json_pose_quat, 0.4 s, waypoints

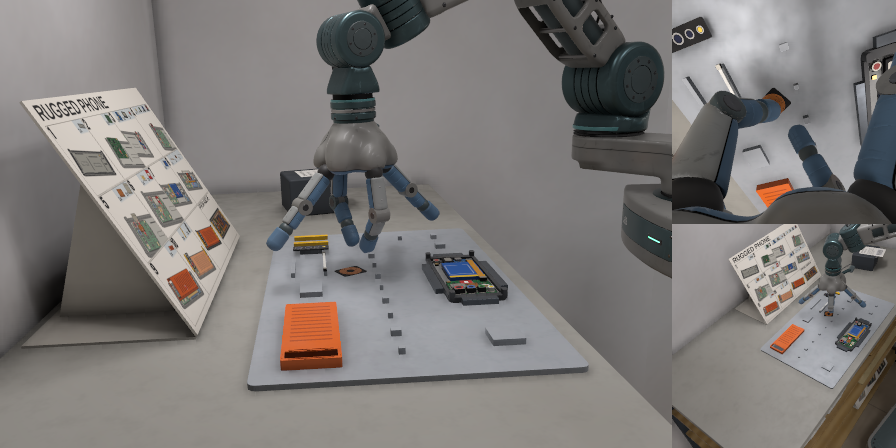R 569 92 56, -1 0 -100, -55 84 1, 19, tips 0 -18 158, 124 0 138, 0 20 157, -124 0 138. Camera 524 933 286, 9 -97 -24, -100 -8 -4
{"arm": {"position": [0.569, 0.092, 0.056], "rotation": [0.005, 0.285, -0.958, -0.002], "gripper": 0.019, "thumb": [0.000, -0.018, 0.158], "index": [0.124, 0.000, 0.138], "middle": [0.000, 0.020, 0.157], "ring": [-0.124, 0.000, 0.138]}}

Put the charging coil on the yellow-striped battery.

{"arm": {"position": [0.581, 0.091, 0.051], "rotation": [-0.001, 0.302, -0.953, 0.000], "gripper": 0.014, "thumb": [0.000, -0.018, 0.157], "index": [0.125, 0.000, 0.138], "middle": [0.000, 0.018, 0.158], "ring": [-0.123, 0.000, 0.139]}}
